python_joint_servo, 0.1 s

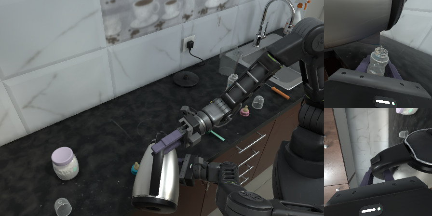R joints -41 23 -30 126 139 46 97, 598 54 280, 72 68 -14, 3 -22 -97, 30. L joints 8 70 33 118 10 -81 128, 605 -57 49, 95 -15 -26, -15 -99 0, 51. Torso joints 581. Camera 511 549 898, 11 -74 -66, -99 -15 1
right.servo_j([-0.722, 0.398, -0.523, 2.193, 2.419, 0.799, 1.694])
right.gripper.move(0.030)
left.servo_j([0.133, 1.228, 0.578, 2.057, 0.183, -1.413, 2.235])
left.gripper.move(0.051)
torso.move(0.581)

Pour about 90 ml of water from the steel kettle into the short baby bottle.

right.servo_j([-0.754, 0.408, -0.522, 2.183, 2.452, 0.751, 1.650])
right.gripper.move(0.000)
left.servo_j([0.133, 1.228, 0.578, 2.058, 0.182, -1.414, 2.235])
left.gripper.move(0.041)
